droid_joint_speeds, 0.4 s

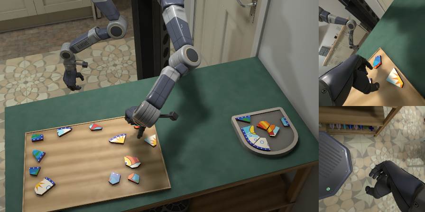R joints 87 -23 -22 79 -7 -57 -62, 171 -295 544, -56 0 -83, 83 0 -56, 32, tips 15 23 124, 21 70 125, 4 70 125, -12 70 122, -28 73 109. L joints 35 69 -57 35 82 -115 -145, 526 305 878, 12 -16 -98, 80 61 0, 30, tips 15 -16 125, 15 -78 125, 7 -44 74, -10 -40 67, -21 -39 60. Torso joints 570. Base. Camera 1272 820 1984, -59 -33 -74, -48 88 -2

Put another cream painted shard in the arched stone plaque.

[0.01, 0.03, -0.02, -0.03, 0.00, -0.01, 0.02, 0.67, 0.000, 0.000, 0.000, 0.000, 0.000, 0.000, 0.000, 0.000, 0.000, 0.000, 0.000, 0.000, 0.000, 0.000, 0.000, -0.04, 0.01, 0.00, -0.04, -0.01, 0.01, 0.00, 0.69, 0.000, 0.000, 0.000, 0.000, 0.000, 0.000, 0.000, 0.000, 0.000, 0.000, 0.000, 0.000, 0.000, 0.000, 0.000, 0.000, 0.037, -0.039, -0.007]
